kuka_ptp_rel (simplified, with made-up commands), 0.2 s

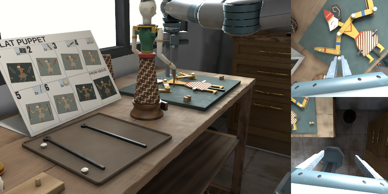R joints 107 33 -79 129 -67 97 -82, 417 -112 286, 0 0 -100, 0 -100 0, 128. L joints 77 59 -73 84 83 -95 -10, 636 483 95, -1 0 -100, -56 -83 1, 15. Torso joints 618. Base. Camera -30 1415 365, 62 -72 -31, -76 -65 0

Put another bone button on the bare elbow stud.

L: PTP_REL {A1 -0.21, A2 -1.00, A3 0.03, A4 -1.75, A5 -0.27, A6 0.26, A7 -1.24}
L: GRIP(0.0)
